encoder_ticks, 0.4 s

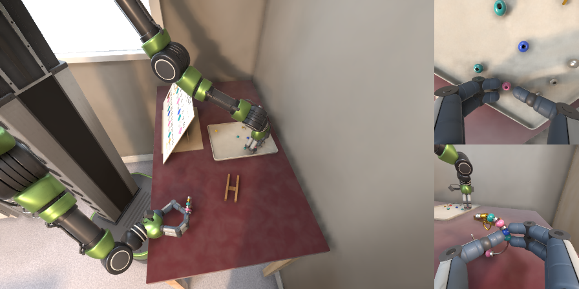R joints 15 0 45 85 -87 -53, 465 -96 64, 80 60 1, 59 -79 16, 5, tips 0 -12 129, 12 11 130, -12 11 130. L joints 5 25 44 -41 -53 -101, 606 316 5, -1 -3 -100, 46 89 -3, 18, tips 0 18 129, 12 -17 130, -12 -17 130. Torso joints 755. Base. Camera 625 -303 732, -20 61 -77, 94 35 2
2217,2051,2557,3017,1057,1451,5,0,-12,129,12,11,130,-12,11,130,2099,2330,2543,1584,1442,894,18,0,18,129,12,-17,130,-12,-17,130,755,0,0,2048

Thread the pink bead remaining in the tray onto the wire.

2217,2052,2557,3017,1057,1451,0,0,-8,127,12,5,127,-12,7,129,2099,2332,2538,1583,1445,897,9,0,13,129,12,-13,130,-12,-13,130,755,0,0,2048
